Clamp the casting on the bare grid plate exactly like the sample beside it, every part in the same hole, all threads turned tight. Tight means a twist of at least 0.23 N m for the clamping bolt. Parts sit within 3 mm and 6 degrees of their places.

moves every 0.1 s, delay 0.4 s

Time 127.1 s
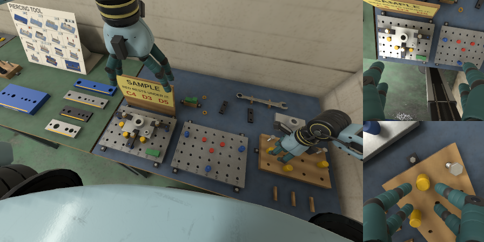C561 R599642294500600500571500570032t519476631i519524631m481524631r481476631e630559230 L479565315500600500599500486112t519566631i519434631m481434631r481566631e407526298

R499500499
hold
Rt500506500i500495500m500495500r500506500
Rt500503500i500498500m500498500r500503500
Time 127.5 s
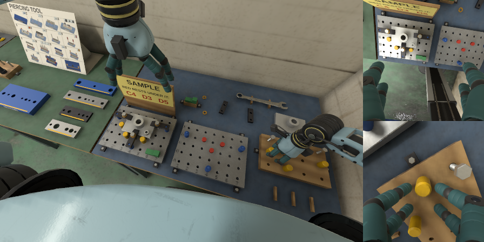C561 R599646294500600500571500570032t519476631i519524631m481524631r481476631e630561230 L479565315500600500599500486112t519566631i519434631m481434631r481566631e406526298

R499499499t500508497i500489497m500488497r500512496
Rt500506500i500496500m500496500r500505500
Rt500504500m500496500r500504500
Rt500497501i500503501m500498501r500501501
Rt500497500m500497501r500502501
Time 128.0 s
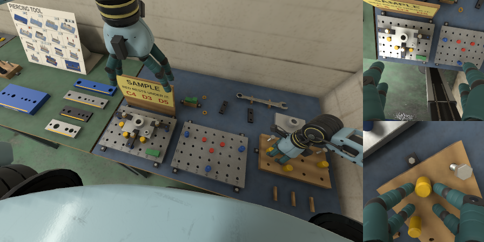C561 R599646294500600500571500570026t519479631i519522631m481522631r481479631e630561230 L479565315500600500599500486112t519566631i519434631m481434631r481566631e406526298

Rt500503500i500497500m500499500r500502500
Rt500512496i500485495m500489495r500512495
Rt500518493i500475490m500479490r500522489
Rt500519491i500472486m500476487r500524486
Rm500484491r500516491
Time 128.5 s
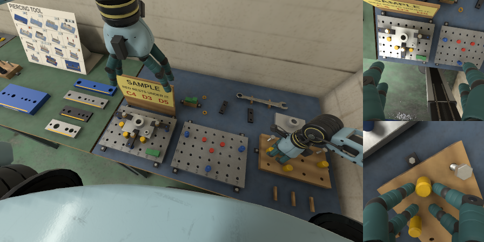C561 R599646294500600500571500570024t519480631i519521631m481515631r481485631e630561230 L479565315500600500599500486112t519566631i519434631m481434631r481566631e407526298

Rm500484492r500515492
Rt500517493m500485492
R499497499
R499489499
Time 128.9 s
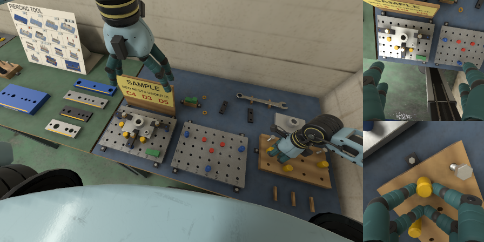C561 R599646294500600500571500570017t519485630i519518631m481506627r481495626e630561230 L479565315500600500599500486112t519566631i519434631m481434631r481566631e406526298

R498480499
R493475498
R485475496500499499500
R470480493500498499500
R457487490500497499500
R447493489500496500500
